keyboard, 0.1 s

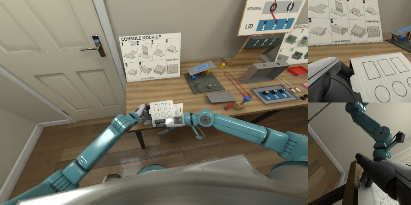R 56 542 236, -36 90 25, -93 -35 -8, 0, tips 64 96 80, 23 80 105, 5 83 108. L -6 538 306, 69 72 10, 15 -1 -99, 18, tips 18 -24 124, 17 -70 125, 6 -44 73. Base. Head -10 54. Camera 1373, 0 81 59, 100 0 0

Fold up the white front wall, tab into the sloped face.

R> f2 w3 middle 0 1 2 L> l1 z5
